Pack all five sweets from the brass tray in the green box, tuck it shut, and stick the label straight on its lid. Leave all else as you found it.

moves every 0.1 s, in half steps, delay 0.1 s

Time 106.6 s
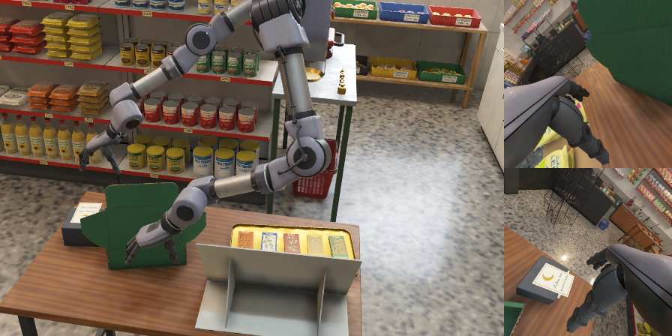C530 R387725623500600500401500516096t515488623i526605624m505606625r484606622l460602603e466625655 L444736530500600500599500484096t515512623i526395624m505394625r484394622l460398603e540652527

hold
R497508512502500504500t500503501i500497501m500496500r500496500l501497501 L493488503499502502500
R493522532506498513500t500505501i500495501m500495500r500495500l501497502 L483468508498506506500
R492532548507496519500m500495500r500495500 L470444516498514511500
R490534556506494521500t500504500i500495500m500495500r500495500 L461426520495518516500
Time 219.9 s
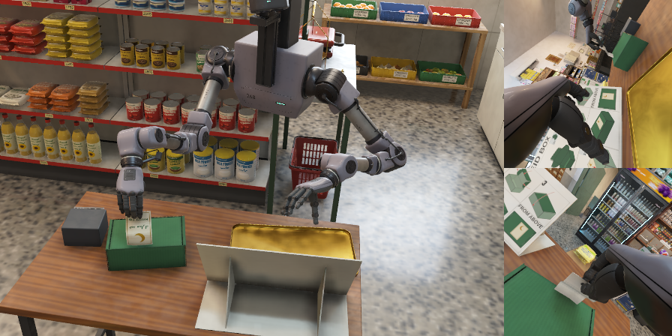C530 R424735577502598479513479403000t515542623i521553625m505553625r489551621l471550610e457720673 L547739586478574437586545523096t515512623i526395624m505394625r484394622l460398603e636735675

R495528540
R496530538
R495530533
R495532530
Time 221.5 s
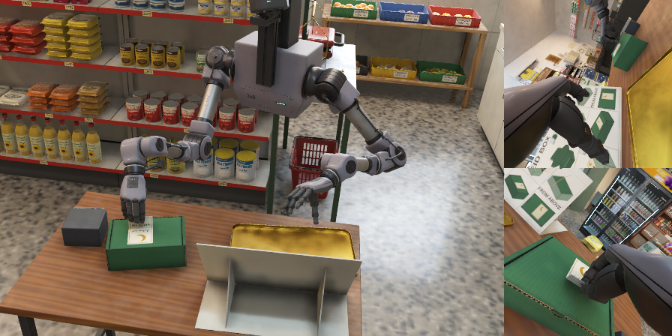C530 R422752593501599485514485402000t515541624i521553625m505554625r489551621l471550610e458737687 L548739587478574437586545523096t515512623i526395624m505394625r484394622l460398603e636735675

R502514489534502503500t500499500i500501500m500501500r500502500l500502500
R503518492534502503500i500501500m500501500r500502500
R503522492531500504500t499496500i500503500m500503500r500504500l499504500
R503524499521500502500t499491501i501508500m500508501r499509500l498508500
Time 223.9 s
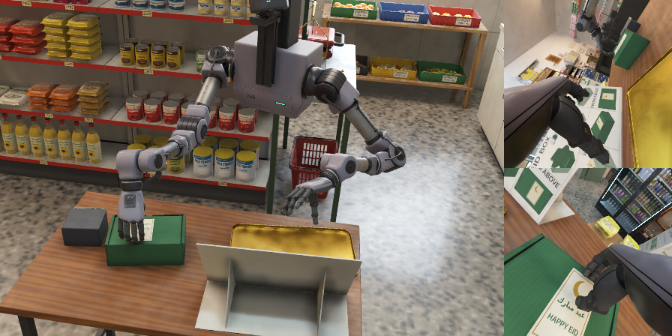C530 R423755581498599514513514402039t515519625i523573625m505574625r487574622l466575610e456710668 L547739586478574436586545523096t515512623i526395624m505394625r484394622l460398603e636735675

hold
R506506499t500499500i501511501m500503501r500501500l500501500
R506492499t500496500i502516500m500507500r500505500l499504500
R504472498500500500500t500492500i502520499m500512500r499508500l499507500
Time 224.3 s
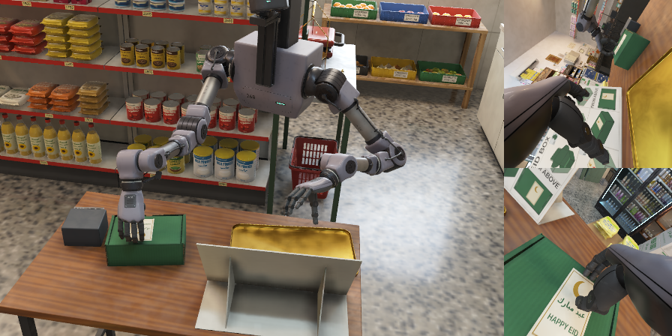C530 R423755581498599513513514402042t515519625i523575626m505576626r487575622l466576610e456710668 L547739586478574437586545523096t515512623i526395624m505394625r484394622l460398603e636735675

R502448494491500499500t500490500i502517498m500511499r499510500l498509500
R499432490482500498500t500489500i500505500m500508500r499510500l499507500
R499432490476500496500t500489500i500501501m500507500r499511500l499506499
R501432488472500496500t500489500i500502501m500509500r499511500l499506498
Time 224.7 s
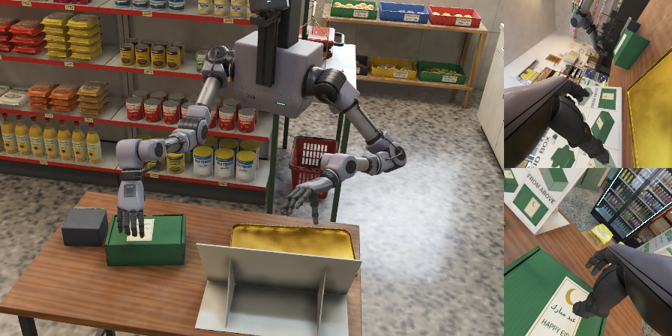C530 R424744579499600505513505401070t515507625i525594625m505589625r486587622l464586610e457711668 L547739586478574437586545523096t515512623i526395624m505394625r484394622l460398603e636735675

R502436487472500496500t500489500i501506500m500510500r499511500l498508497
R502440487473500497500t500489499i501507500m500510500r499509500l498509497
R501452488478500497500t500490498i501508499m500510500r499509500l498508497
R500466493483500496500l499506497
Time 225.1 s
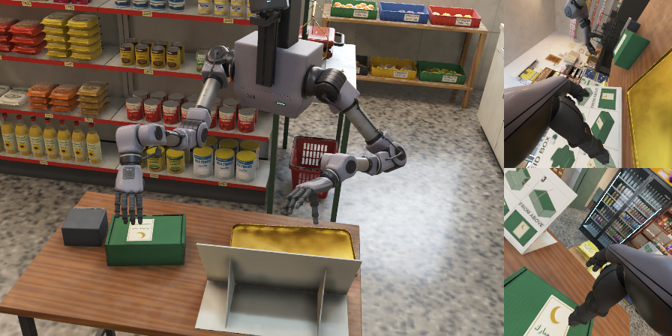C530 R424731576501599485513485402094t515492624i526602625m505601626r484601622l461597606e457715670 L547739586478574437586545523096t515512623i526395624m505394625r484394622l460398603e636735675

R501482496l499504498
R498494499r500501500
hold
R500500500
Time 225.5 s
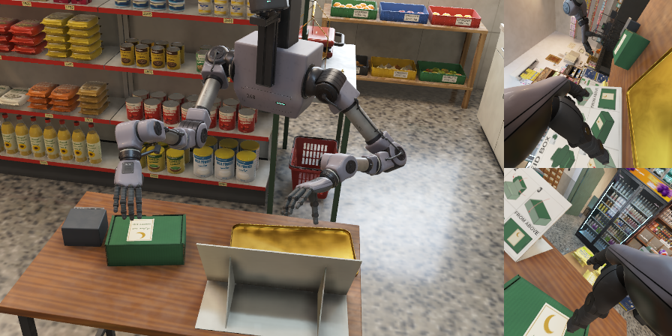C530 R424727575503598480513480403096t515488623i526605624m505606626r484606622l460601604e456715671 L547739586478574437586545523096t515512623i526395624m505394625r484394622l460398603e636735675

hold
hold
hold
hold
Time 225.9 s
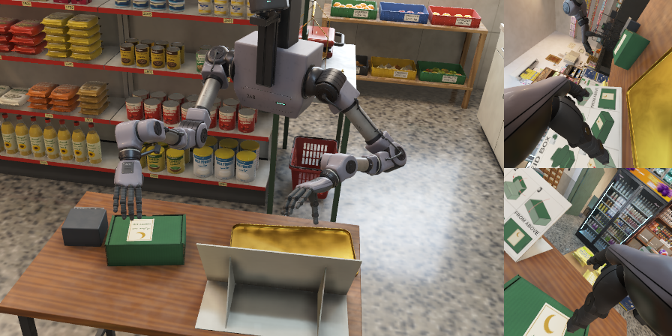C530 R424727575503598480513480403096t515488623i526605624m505606626r484606622l460602603e456715671 L547739586478574437586545523096t515512623i526395624m505394625r484394622l460398603e636735675

hold
hold
hold
hold
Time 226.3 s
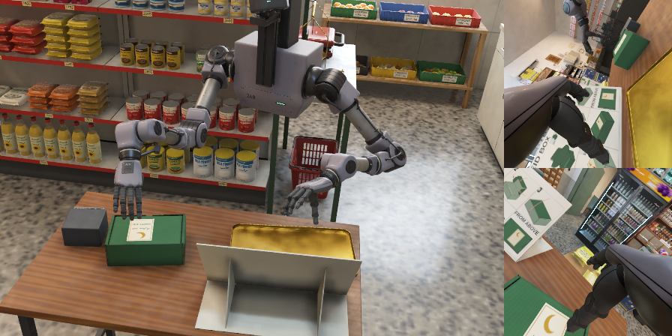C530 R424727575503598480513480403096t515488623i526605624m505606626r484606622l460602603e456715671 L547739586478574437586545523096t515512623i526395624m505394625r484394622l460398603e636735675

done
